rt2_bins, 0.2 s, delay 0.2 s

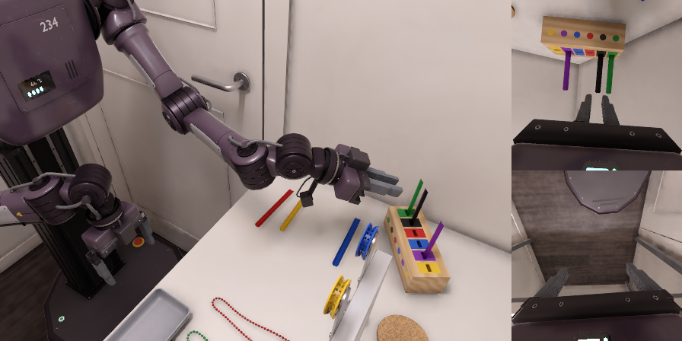R 330 -98 -8, 15 0 -99, 0 100 0, 110. L 784 203 172, 83 45 -34, -48 88 0, 18. Camera 812 -366 663, -38 65 -66, 87 50 -1

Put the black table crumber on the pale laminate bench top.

0 128 128 128 128 128 128 0 141 136 123 128 128 130 212
